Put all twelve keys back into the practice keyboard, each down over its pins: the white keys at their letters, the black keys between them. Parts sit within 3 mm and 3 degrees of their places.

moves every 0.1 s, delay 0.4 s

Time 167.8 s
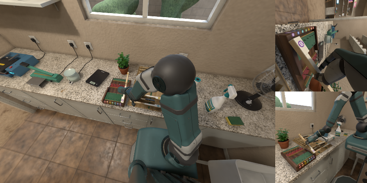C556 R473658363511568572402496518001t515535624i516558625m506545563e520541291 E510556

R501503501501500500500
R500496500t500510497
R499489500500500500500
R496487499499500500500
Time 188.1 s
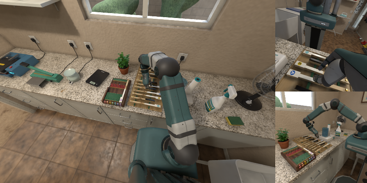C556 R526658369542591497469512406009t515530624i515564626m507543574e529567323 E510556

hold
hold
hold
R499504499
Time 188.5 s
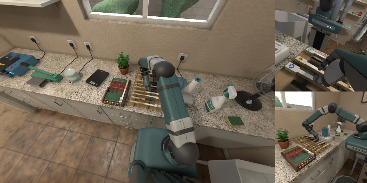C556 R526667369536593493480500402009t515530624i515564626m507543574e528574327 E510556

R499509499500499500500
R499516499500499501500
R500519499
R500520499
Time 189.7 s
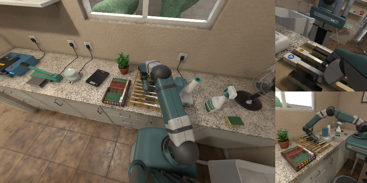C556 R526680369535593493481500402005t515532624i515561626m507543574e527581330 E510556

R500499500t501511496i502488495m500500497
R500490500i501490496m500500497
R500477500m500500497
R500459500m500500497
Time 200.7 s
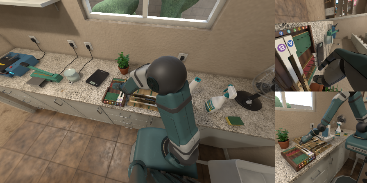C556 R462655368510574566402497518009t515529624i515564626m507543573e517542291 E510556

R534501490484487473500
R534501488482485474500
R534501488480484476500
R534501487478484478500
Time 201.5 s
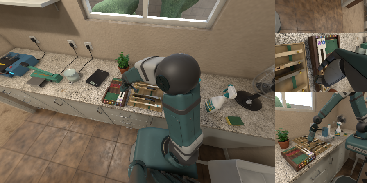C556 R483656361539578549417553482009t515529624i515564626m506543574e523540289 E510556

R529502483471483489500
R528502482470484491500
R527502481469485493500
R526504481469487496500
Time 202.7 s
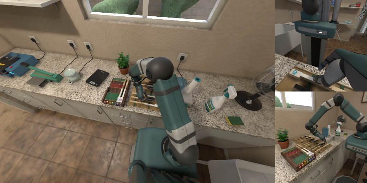C556 R517663340555583490477503403009t515529624i515564626m506543574e519560314 E510556

hold
R500504499
R499509499
R499516499
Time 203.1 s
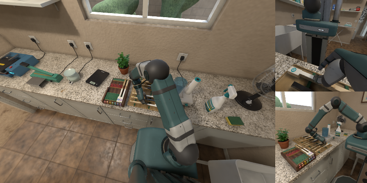C556 R518669339556582487478500402009t515529624i515564626m506543574e518564317 E510556

R499519499500500499500
R500519499
R500517499
R500512500
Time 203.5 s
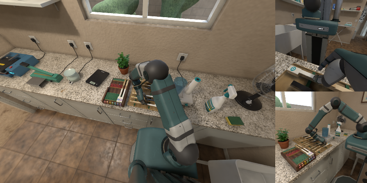C556 R518671339556582488478500402009t515529624i515564626m506543574e518565318 E510556

R500507500t500505500i501494500
R500503500
Ri501494500
Rt500504500i501494500
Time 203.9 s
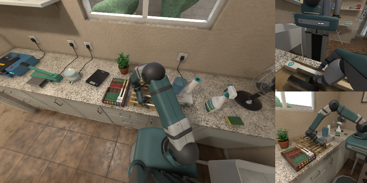C556 R517679338556582488478500402009t515529624i515564626m506543574e516570320 E510556

Rt500502499i500496499
Rt501506498i501493497m500500498
Rt501510497i502490496m500500497
Rm500500497
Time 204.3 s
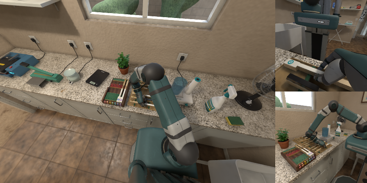C556 R517680338556582488478500402003t515533625i516559626m506543574e516571321 E510556

R501498500t501511497m500500497
R501489500i501490497m500500497
R500477500m500500497
R500460500m500500497
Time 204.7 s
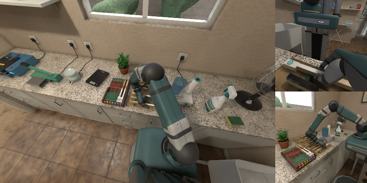C556 R517680338556582488478500402001t515534624i517557625m506543572e516571321 E510556

R500449500
R500453500m500500497
R500467499
R500483500m500500497
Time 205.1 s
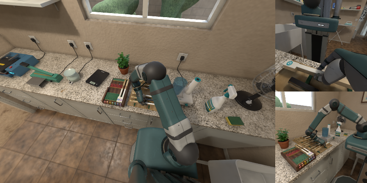C556 R517674338556582488478500402001t515534624i516557626m506543568e516568319 E510556

hold
hold
Rm500501499
hold
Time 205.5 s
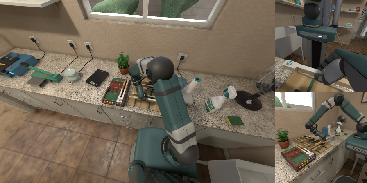C556 R517657338556582488478501402001t515534624i516557626m506544565e520558313 E510556

R496498501504501499500
R491496503510503499500
R484492505518505499500
R477489507525508499500
R471487508529512501500
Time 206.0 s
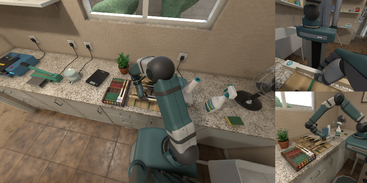C556 R517656338556582488478500402001t515534624i516557626m506544563e520557312 E510556

R468487508530514503500
R468487508529515506500
R468486508528517509500
R468486507527518511500
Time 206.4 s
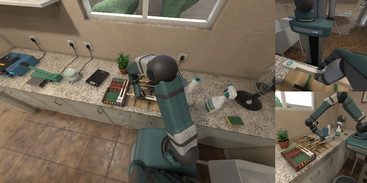C556 R511654341557582503471523407001t515534624i516557626m506545563e519551305 E510556

R467486505525518514500
R466486504523518516500
R465486503522518519500
R464486501520518521500
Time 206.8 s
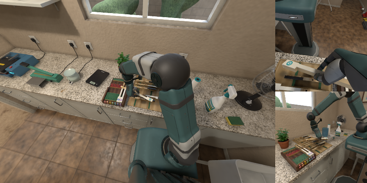C556 R497648345555580525451555432001t515534624i516557626m506545563e521542293 E510556

R463486498518518523500
R462486496515517526500
R462487495514516528500
R463488494511514528500
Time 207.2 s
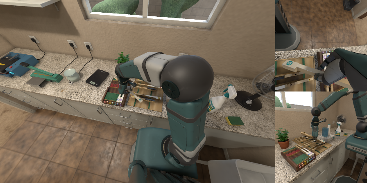C556 R482642347545581538424557469001t515534624i516557626m506545563e525535281 E510556

R467489494508511527500
R474491494506508521500
R483495495503505515500
R491498497502502507500
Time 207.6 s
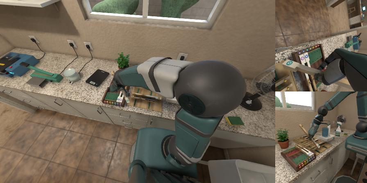C556 R466637347527584548405530501001t515534624i516557626m506545563e529532272 E510556

hold
hold
R500500500500500500500
R500501500t502510497
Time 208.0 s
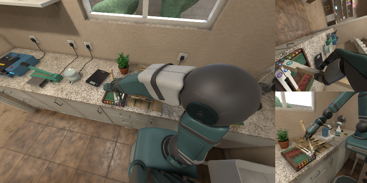C556 R455633345507585553401499515001t515534624i516557626m506545563e530531270 E510556

R500504501
R500510502501500500500
R500517506502500500500
R501521511503500500500
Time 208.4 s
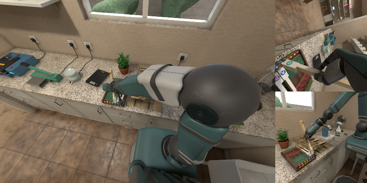C556 R454633345506584553401497515001t515534624i516557626m506545563e530531270 E510556

R502521517504500500500
R503518522506500500500
R503517525507500500500
R504519526507500499500
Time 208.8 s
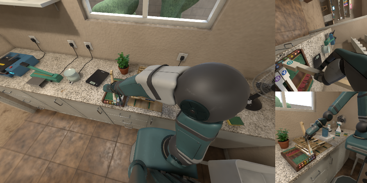C556 R454637346505584554401497515001t516534624i516557626m506545563e528532272 E510556

R503521526506500499500
R504521524506500499500
R504523521506500499500
R503525519506500499500
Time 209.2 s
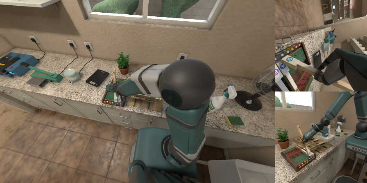C556 R455644355505579561401496515001t515534624i516557626m506545563e522536280 E510556

R502527516505500500500
R502525513504500500500
R502520508
R501512505
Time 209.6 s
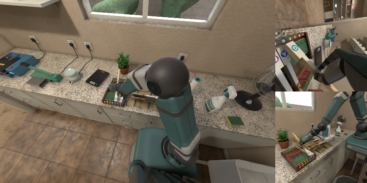C556 R456653365507574567401496514001t516534624i516557626m506545563e516542289 E510556

R500504502499501500500
R499499501497501500500
R498497500494503501500
R496497499491505502500
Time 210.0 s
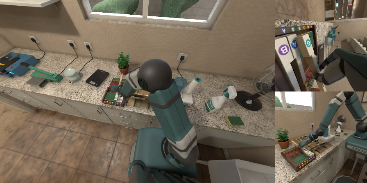C556 R457663370507570571401496514001t516534624i516557626m506545563e511549297 E510556

R496497499491505502500
R497498499493504501500
R498499500496502501500
hold
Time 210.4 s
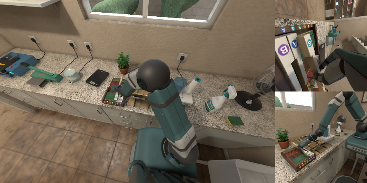C556 R456664371508573567401496516001t516534624i516557626m506545563e511549297 E510556

hold
hold
R501498499501499500500
R501497498503498500500
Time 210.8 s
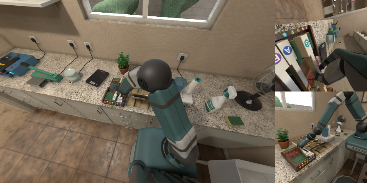C556 R455663371510580559403496522001t516534624i516557626m506545563e511549297 E510556

R501496497504497500500
R500496498504497500500
R500497499
hold
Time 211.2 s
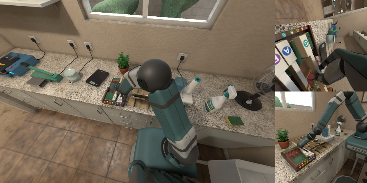C556 R455663370510580559403496522001t516534624i516557626m506545563e511549296 E510556

R500499500500500500500
hold
hold
hold
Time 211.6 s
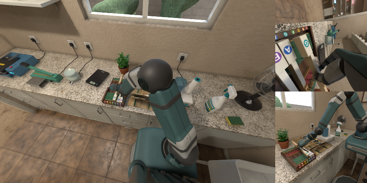C556 R455662370508577564402495519001t516534624i516557626m506545563e512548296 E510556

R501500499501500500500
hold
R501500499501499500500
R501501500
R500504500
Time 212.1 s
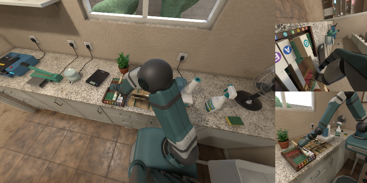C556 R455662370508577564402495519001t516534624i516557626m506545563e512548296 E510556

R500507500500500500500
R500505500501499500500
R501503500502499500500
R501503499502499500500
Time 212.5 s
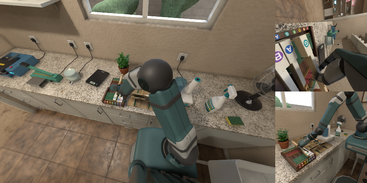C556 R455662370508576565402495518001t516534624i516557626m506545563e512548296 E510556

R501505499
R500506500
R500507500
R501507500
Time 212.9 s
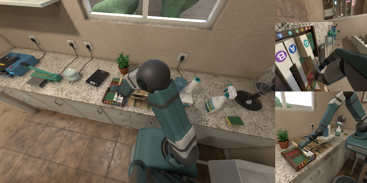C556 R455664370507575566402495517001t516534624i516557626m506545563e511549297 E510556

R501506500
R500504500
hold
hold
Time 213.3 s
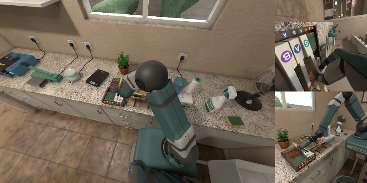C556 R455667369507574567402495517001t516534624i516557626m506545563e510551298 E510556

hold
R500501499
R500502499
R500504500
R500505500
R500505499
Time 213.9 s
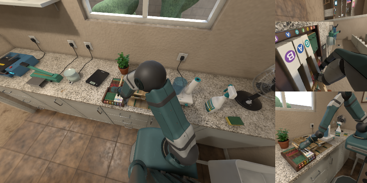C556 R455668370507574567402495517001t516534624i516557626m506545563e509552299 E510556

R500504499t501507498i501492497
Rt500503499i500497499
Rt500499500i500501500
Rt500497500i500503500
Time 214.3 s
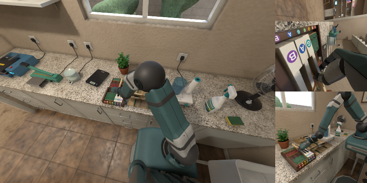C556 R455670370507574567402495517001t516534624i516557626m506545563e508553300 E510556

Rt501497500i500504500
hold
Rt501497500
hold
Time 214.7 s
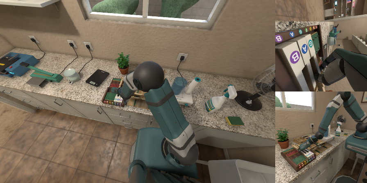C556 R455671370507574567402495517003t515533624i516558626m506545563e508553300 E510556

R501499500t501497500
R501495500
R501488500t501495501i500501500
R501476500t500494501
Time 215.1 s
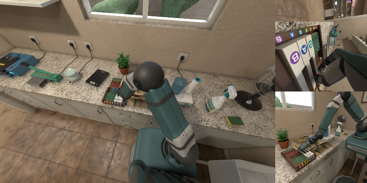C556 R455671369507574567402495517006t515532624i516562626m506545563e508553300 E510556

R500466500t499500501i499502500m500499504
R500467500t499502500
R500475500m500498505
R500487500m500500506
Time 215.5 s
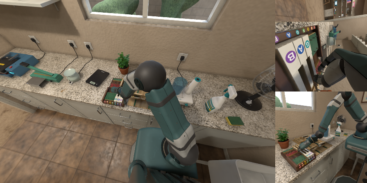C556 R455667369507574567402495517010t516529624i516562626m506545563e509552299 E510556

hold
Rm500501504
R501500500
R501500501m500500502
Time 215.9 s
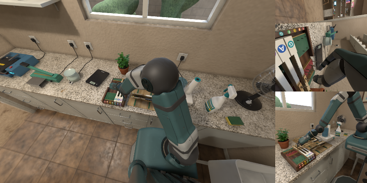C556 R455655370507574567402495517009t515529624i515564626m506543568e514545293 E510556

R503499507499502501500
R507500515497506502500
R514500528493511505500
R520499539491516507500
R525499547489519508500
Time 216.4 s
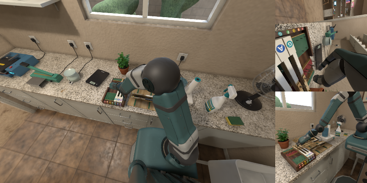C556 R455655370507574567402495517009t515529624i515564626m507543573e514544292 E510556

R529499549489520509500
R533499549489521510500
R536499549490521510500
R539500548490522510500
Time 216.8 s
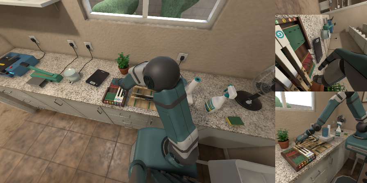C556 R460655380512580559406491531009t515529624i515564626m507543574e516546297 E510556

R541500547491522510500
R543500546492522510500
R546500545492522510500
R548500543492522510500
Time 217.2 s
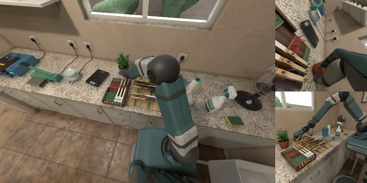C556 R473655399515590541421486559009t515529624i515564626m507543574e520551305 E510556

R550500542493522510500
R553500540494522511500
R555500538494523511500
R557500536494523511500
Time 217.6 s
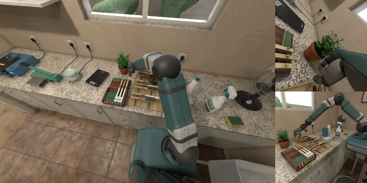C556 R489656417511596524445486583009t515529624i515564626m507543574e526557315 E510556

R559501535494523511500
R560503532495522510500
R558506529496521510500
R548514522497517508500
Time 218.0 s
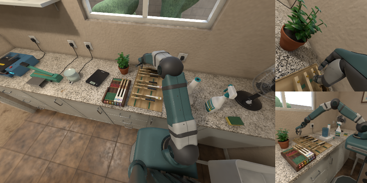C556 R510656433502599511477490597009t515529624i515564626m507543574e534566323 E510556

R535523515498512505500
R519526508499506503500
R508522503500503501500
R503513500
